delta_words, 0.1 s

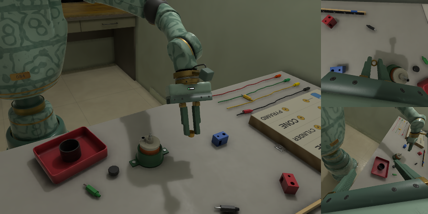R -381 191 448, 52 66 54, 86 -40 -32, 110. L 101 380 485, 14 83 -54, -97 1 -23, 17. Base. Camera 484, 3 54 84, 100 -5 0

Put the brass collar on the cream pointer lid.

R right 0 tipaway 0 L left 38 up 19 ccw 2 close 3 B500500500
